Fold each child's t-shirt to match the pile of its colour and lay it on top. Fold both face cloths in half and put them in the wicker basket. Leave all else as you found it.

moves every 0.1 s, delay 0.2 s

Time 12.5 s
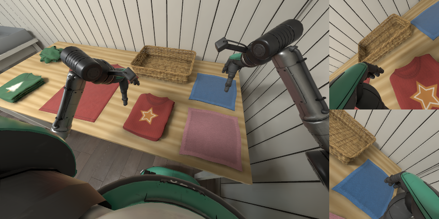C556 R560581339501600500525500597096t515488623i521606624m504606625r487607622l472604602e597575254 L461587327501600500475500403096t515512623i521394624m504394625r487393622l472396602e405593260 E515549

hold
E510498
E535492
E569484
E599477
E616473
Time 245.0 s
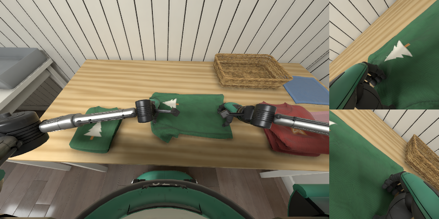C555 R572624319500600502506498600062t514508624i521584625m504585625r487585622l472586609e626538241 L487624323500600502494502400057t515488624i521417625m504415625r487419621l473418609e402571275 E500549

R501503501t501506500i500497500m500499500r500494500l500495500 L500501502t500491499i500505500m500506500r500504500l499503500
R501504502t501516499i499493500m500497499 L500501503i500505500m500506500r500504500l500504500
R501504502t502528496i499487499m500494499 L500501503i500504500m500505500r500505500l500504500
R501504503t503538491i499482497m500490498r500497500l500497500 L500501503i500503500m500504500r500505500l500504500
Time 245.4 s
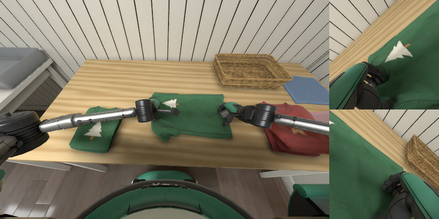C555 R572623320500600502506498600056t514511624i521581625m504583625r487580622l473582609e626538241 L487624323500600502494502400041t515478624i521423625m504420625r487423621l472421609e403571276 E500549

R501503503t503530491i500483496m500489498r500494500l500494500 L500501503t500500501m500504500r500504500l500504500
R501502502t501511497i500489498m500491499r500491500l500491500 L500501503t500499500i500502500r500503500
R501501502t499495503i500496500m500494501r500490500l500490500 L500501502t500498500i500502500m500503501r500502500l500503500
R500501502t499491505i500500501r500492500e499503501 L500501502t500496499i500503499m500503500r500503500l500503500
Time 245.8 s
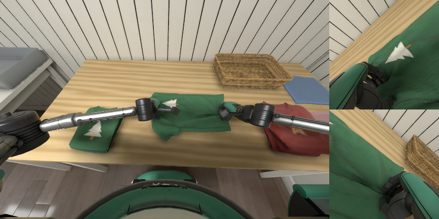C555 R572624321500600502506498600006t517546617i520563623m504571623r487573622l472575609e625538242 L487624324500600502494502400037t515477624i521427625m504424624r488428621l473426609e403571276 E500549

R500501502t499490504i500503501m500500501r500497500l500498500 L500501502t500492498i500505499m500503500
R501502502t499487504i500506502m500502501r500502500l500502500 L500501502t501491498i500506499m500504499r500502500l500502500
R501501503t499486503i501508502r500504500l500504500 L500501503t501485497i499508499m500505500
R500502502t499489503i501505502m500501502r500501500l500501500 L500501503t501484495i499509498m500506499r500502500l500502500
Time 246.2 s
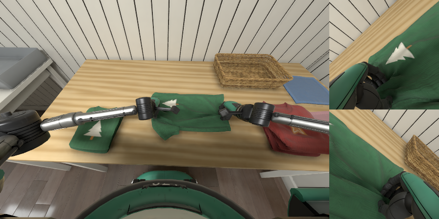C555 R572624322500600503506497600015t516536622i520564624m504568624r487567622l472570609e625538242 L487624325500600502494502400025t516470622i521432624m504428624r488431621l473429609e403570276 E500549

R500502502t499490502 L500501503t501484495i500510498m500507499r500503500l500503500
R501503502t499496502i500500501m500499501r500497500l500497500 L500501502i500508498m500506499r500505500l500505500
R501503502t500500501i500499500r500495500l500494500 L501500502t501494499i500506499
R501503502t501513497i500493498m500497499r500495500 L501500503t501493498i500507498m500504500r500504500l500504500
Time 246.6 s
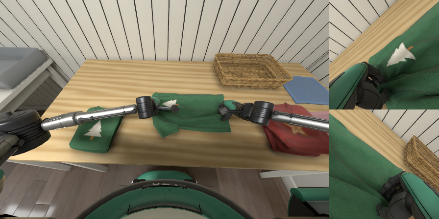C555 R572623323500600503506497600025t515528624i521567625m504568625r487568622l472571609e625538243 L487624326500600502494502400004t517456619i521439623m504435623r488435621l473432609e403570276 E500549

R501504503t502525492i499487496m500493498r500496500l500496500 L500500503r500503500l500503500
R501503503t503530487i499484495m500492497r500497500l500497500 L500500503t501489496i500510498m500505500r500503500l500503500
R500502502t503522490i499487496m500493498r500497500l500497500 L500500503i499510497l500503500
R500501502m500494498l500497500 L500500503t501485493i499513496m500505499r500502500
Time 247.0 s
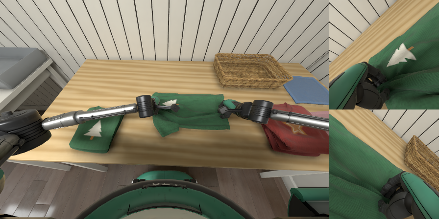C555 R572624324500600502506498600002t516544620i521559623m504562623r487562622l472565610e625538244 L487624327500600501494501400002t517456620i521439624m504438623r488439621l473437609e403570276 E500549

R501501502t503518492i500487496r500498500 L500501503t502482491i499515495m500506498r500503500l500503500
R501502503t503519491i500486495m500494498r500498500l500498500 L501501503t502481491m500506498
R501502503i500485494m501493498r500497500l500497500 L501500503t502479490i499517494m501506498r500502500l500502500
R501502503t503520490i499484494m501492498 L500501504t502478489m501507498r500502500l500502500
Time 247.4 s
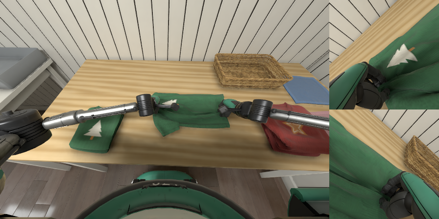C555 R572624325500600503506497600000t516545620i521560624m504561623r487560622l472562610e625538245 L488624328500600502494501400001t517456621i521440625m504441623r488442621l473440609e404570277 E500549

R501502503r500498500 L500501504t502477489i499518493r500502500l500502500
R500502503l500499500 Lt502477488i500519493m500507498r500502500l500502500
Rt503521489i499483494m500492497r500498500l500499500 L500501502m500507497
Lt502476487i499520492m500508497r500502500l500502500
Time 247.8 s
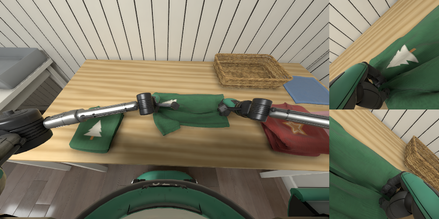C555 R572624326500600503506497600000t516545620i521560624m505560624r487557622l472559610e625538246 L488624329500600502494502400000t517456621i521440625m504442624r488444621l473443609e404570277 E500549

Rt503522489l500499500
Ri499483493m500492497r500499500l500499500 Lm500508497
Ri499482493l500499500 Li499520492
Rt503523488m500491497r500499500l500499500
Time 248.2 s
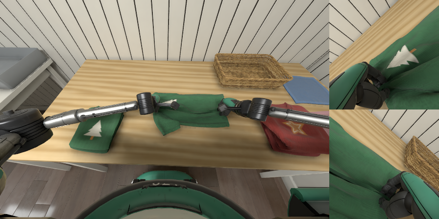C555 R572623326500600503506497600000t517545621i522559625m504559625r487555622l472557610e624538246 L488624330500600502494502400000t517456621i521440625m504442624r488446621l473444609e404570277 E500549

Lm501508497
Ri497482493r500499500l501499500 Lt502475487r500501500l500501500
Rm501491496r500499500 L500501500
R501500502t502524487i498481492l500499500 L500498502i499521492
R501498504m501491496r500499500 L501495504
R501495506l500499500 L501492506t502474486m500509496
R501491506 L501490507r500501500l500501500
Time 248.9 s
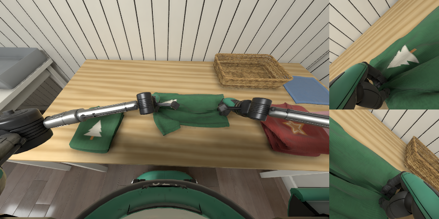C555 R572623327500600502506498600000t517545621i523559625m504559625r487554622l472556610e624538246 L488623330500600502494501400000t518456622i523441626m504442625r488447621l473445609e405570278 E500549

R501489507 L500488508
R500489507m500491496r500499500 L500487509
R500489508i495483493 L500487510t501473486
R501488510t504523488 L500486510
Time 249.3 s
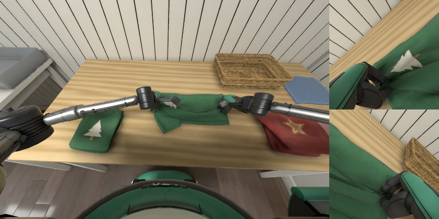C555 R573620329500600502506498600000t515546621i525557625m504558625r487553622l473555609e624537246 L488618333500600501494501400000t519456622i524441626m504443625r488448621l473446609e405568279 E500549

R502487511 L501484512i496521491e502491506
R501486512i499481492l500499500 L501483513m501509496e503490507
R501484513t506524488m501490496 L500481515r500501500e503491507
R502484514 L500481515t501473485e503492507
